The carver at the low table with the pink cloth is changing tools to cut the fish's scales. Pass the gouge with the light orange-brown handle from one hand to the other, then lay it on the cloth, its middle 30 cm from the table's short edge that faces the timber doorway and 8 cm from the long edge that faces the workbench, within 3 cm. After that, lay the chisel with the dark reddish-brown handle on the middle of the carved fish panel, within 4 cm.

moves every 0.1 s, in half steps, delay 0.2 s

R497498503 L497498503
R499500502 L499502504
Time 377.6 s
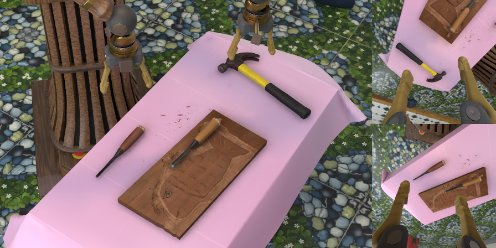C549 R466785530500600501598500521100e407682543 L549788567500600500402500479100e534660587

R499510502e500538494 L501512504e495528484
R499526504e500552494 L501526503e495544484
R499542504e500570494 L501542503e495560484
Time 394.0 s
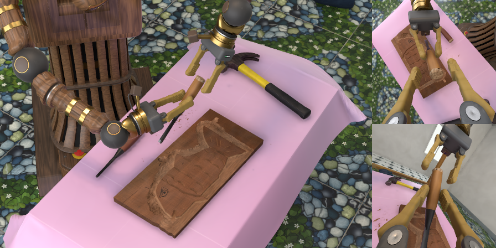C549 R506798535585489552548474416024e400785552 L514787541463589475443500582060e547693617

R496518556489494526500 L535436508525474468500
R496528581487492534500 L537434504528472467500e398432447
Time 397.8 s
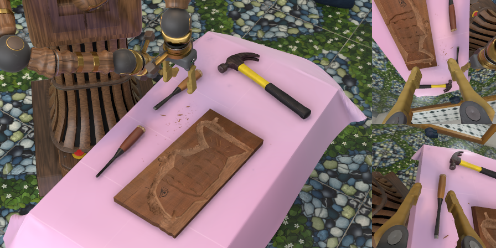C549 R483820589552562559575500434055e391759536 L494793535506600508416500555060e495679585

R368462477 L386602487
R374468479 L390608489
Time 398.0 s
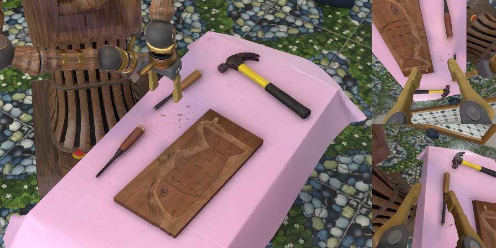C549 R476817587552562559575500434055e381755533 L487799534506599508416500555060e488683580

R386476481 L396612489
R408482484 L408614492e450610429
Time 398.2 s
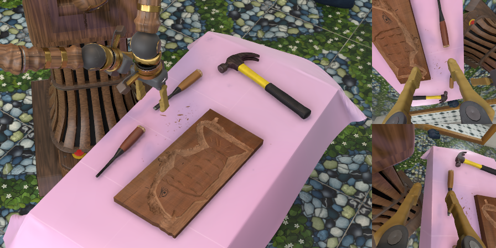C549 R464814585552562559575500434055e371752531 L477809533506599508416500555060e482689574

R432488490 L424610494e473612434
R460494495 L446594497e495600446
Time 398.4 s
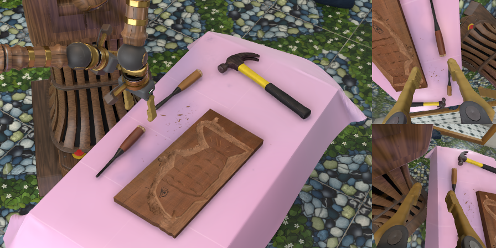C549 R458813584552562559575500434055e362751531 L471816532506599508416500555060e476696570

R479498499499500502500 L469572498
L483544501
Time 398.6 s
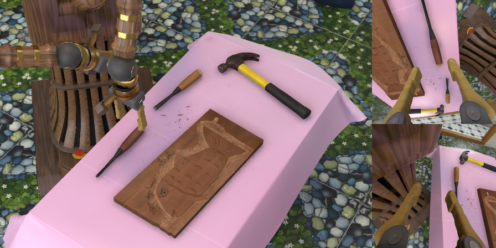C549 R453812583552562559575500434055e358751532 L465826532506599509417500555060e475702566

hold
hold
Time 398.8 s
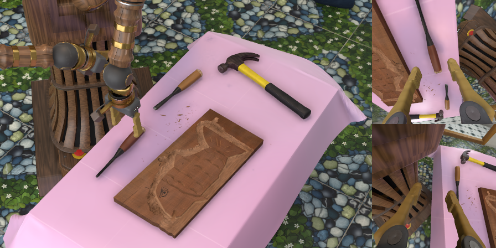C549 R453812583552562559575500434055e357751532 L464829532506599508416500555060e474706564

hold
hold
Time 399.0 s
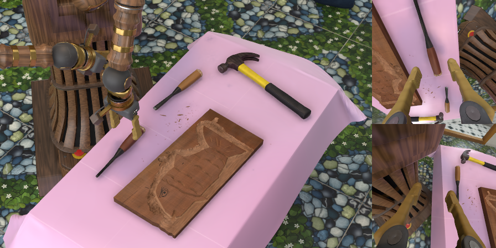C549 R453812583552562559575500434055e357751532 L464830532505600508416500555060e474707563

L501510503
L501522503e517542480
L501544503e522562473
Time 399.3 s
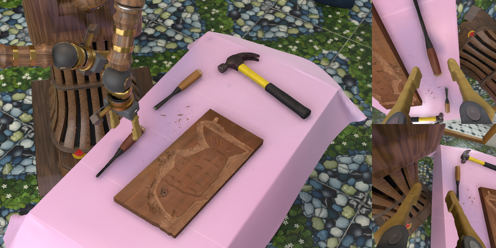C549 R453812583552562559575500434055e357751532 L464830532505600508416500555060e474707563

L500560500
L499566502
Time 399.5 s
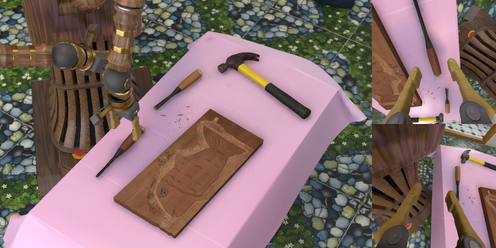C549 R453812583552562559575500434055e357751532 L464832532505600508417500555060e475710562

L499562502
L499548502
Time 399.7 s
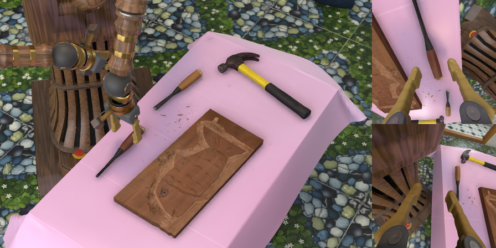C549 R453812583552562559575500434055e357751532 L464838531505600508416500555060e475714560

L499534502
L499518502
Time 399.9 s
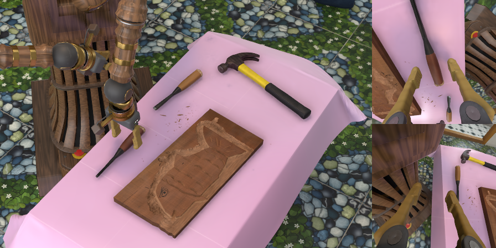C549 R453812583552562559575500434055e357751532 L464842531505600508416500555060e475718559

hold
hold
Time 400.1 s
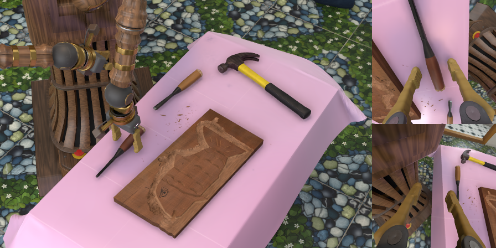C549 R453812583552562559575500434055e357751532 L464845531505600508416500555060e474720559

L499500502500500500460
L499498504500500500460
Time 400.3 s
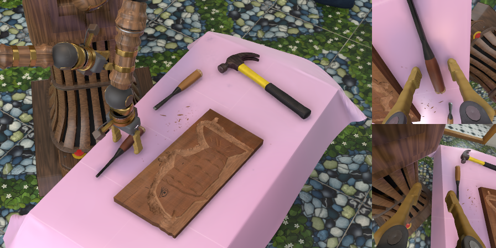C549 R453812583552562559575500434055e357751532 L464845531505600508417500555060e474721559

L499498504500500500460
L499498504500500500460
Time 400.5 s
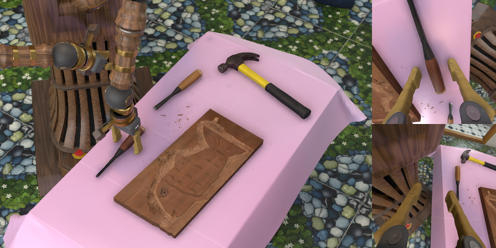C549 R453812583552562559575500434055e357751532 L464845531505600508416500555045e474721559

L499498502500500500474
hold
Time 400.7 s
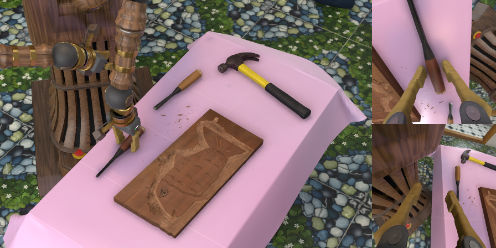C549 R453812583552562559575500434055e357751532 L464845531505600508416500555025e474721559

hold
hold
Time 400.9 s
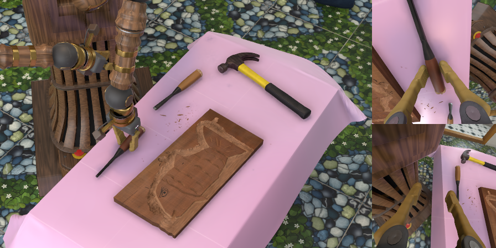C549 R453812583552562559575500434055e357751532 L464845531505600508416500555025e474721559

L501486503
L506470502
L520448496
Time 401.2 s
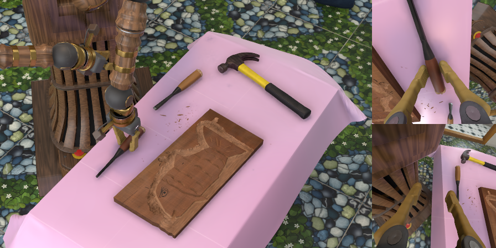C549 R453812583552562559575500434055e357751532 L464845531505600508416500555025e474721559

L541432491500502500500
L571428484
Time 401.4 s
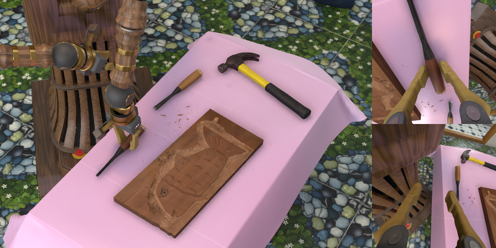C549 R453812583552562559575500434055e357751532 L466841531506600508416500555025e475718559

L596432477500504500500
L616448473500504500500
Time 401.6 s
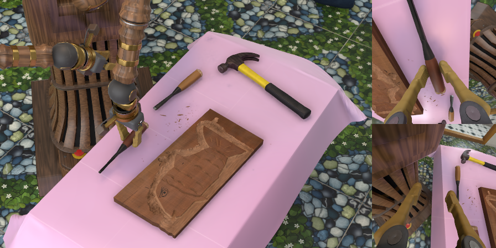C549 R453812583552562559575500434055e357751532 L469837530505600508417500555025e479713560

L628464471500506500500
L633480468500506500500
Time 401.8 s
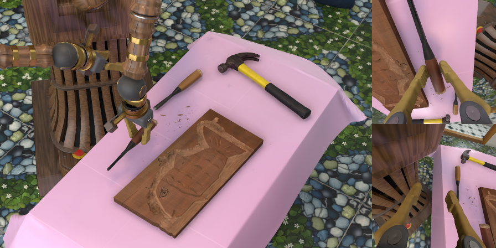C549 R453812583552562559575500434055e357751532 L480831527505600508418500557025e486710562

L635494469500506500500
L628506469498506499500
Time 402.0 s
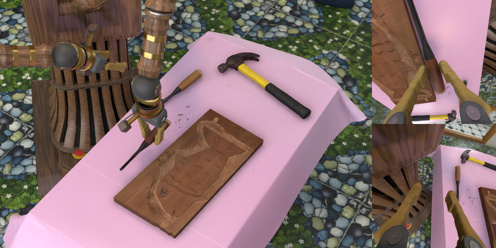C549 R453812583552562559575500434055e357751532 L490830524505600508419499558025e494710562

L619516472498506499500
L602524477499506497500
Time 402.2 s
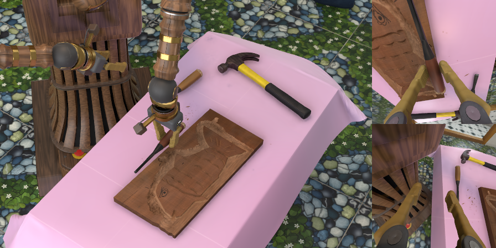C549 R453812583552562559575500434055e357751532 L498830522505600508419499559025e502712563

L587532480
L566536486501504498500
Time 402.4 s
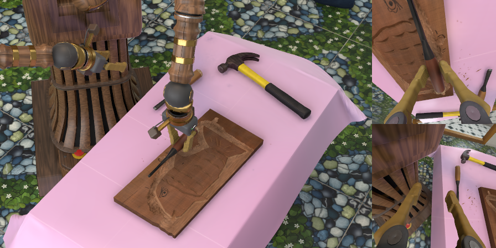C549 R453812583552562559575500434055e357751532 L508833519505600508420499561025e507715563

L547538491
L528532497
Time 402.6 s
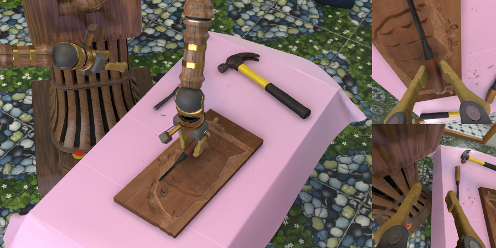C549 R453812583552562559575500434055e357751532 L512835518506600508421500561025e510719563

L515526499498502499500
hold
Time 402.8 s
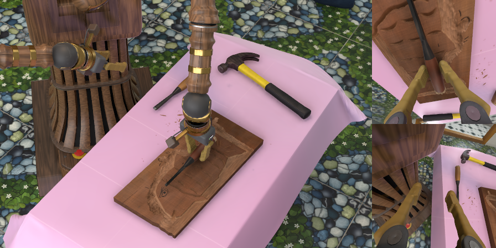C549 R453812583552562559575500434055e357751532 L516839517506599508421499562025e512722563

hold
hold
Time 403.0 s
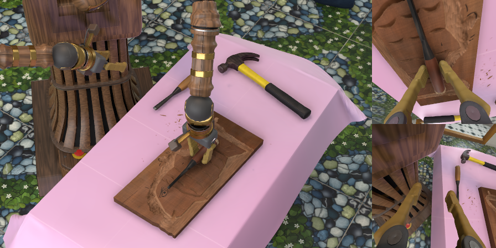C549 R453812583552562559575500434055e357751532 L516840517506600508421500562025e512724562

L499498504
hold
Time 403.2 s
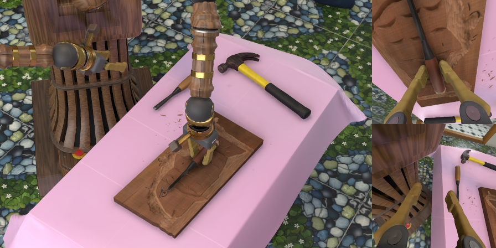C549 R453812583552562559575500434055e357751532 L516840517506600507422500562025e512724562

hold
L499498504500500500530
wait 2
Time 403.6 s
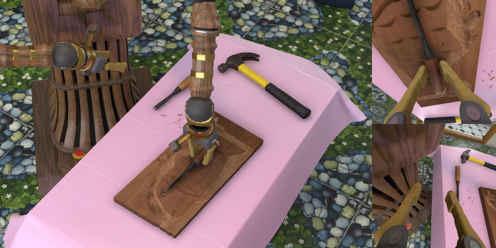C549 R453812583552562559575500434055e357751532 L516840517506600508422500562025e512724562

hold
hold
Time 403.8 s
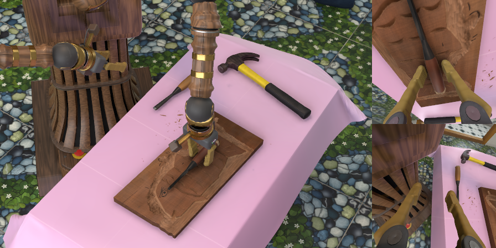C549 R453812583552562559575500434055e357751532 L516840517506600508422500562055e513724562

hold
L499492504
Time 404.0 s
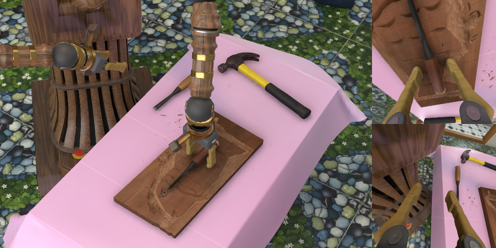C549 R453812583552562559575500434055e357751532 L516840517506600508422500562055e513724562

L499482504
L497462503
L496438505
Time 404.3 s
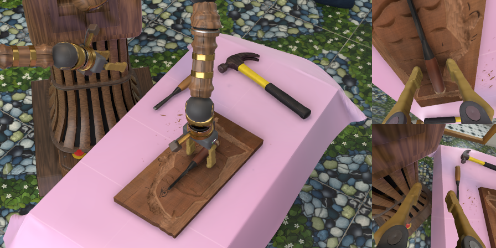C549 R453812583552562559575500434055e357751532 L516840517506600508422500562055e513724563

L492414512
L485394518
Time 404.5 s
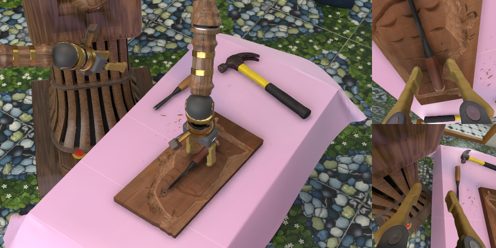C549 R453812583552562559575500434055e357751532 L516835517506600508422500562055e513721563

L478388527
L475392532
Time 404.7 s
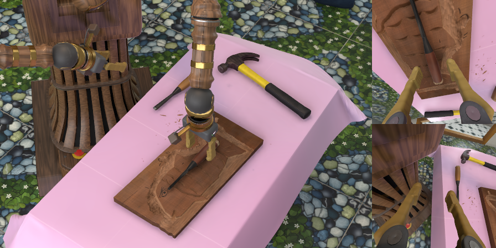C549 R453812583552562559575500434055e357751532 L515827519506600507422500562055e512714565

L474412534
L479434531e501468517
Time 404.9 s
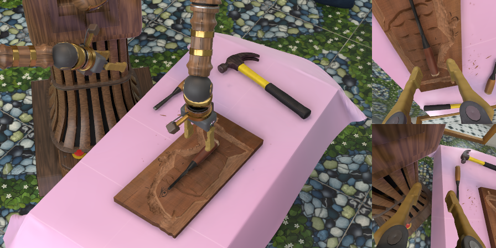C549 R453812583552562559575500434055e357751532 L513818521506600507421500562055e512706568

L484458522
hold
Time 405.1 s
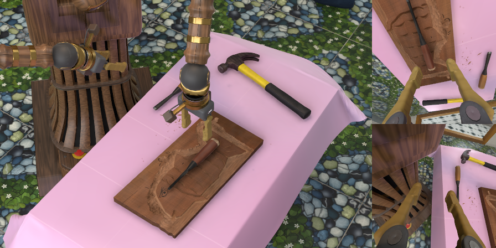C549 R453812583552562559575500434055e357751532 L512813523506600507422500562055e511701571

hold
hold
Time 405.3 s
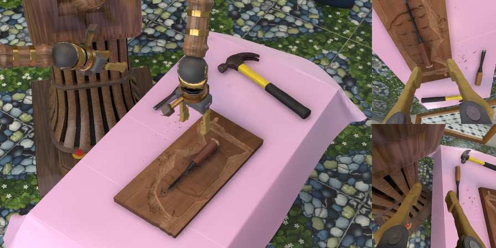C549 R453812583552562559575500434055e357751532 L511812524506600507421500562055e511699573

hold
hold
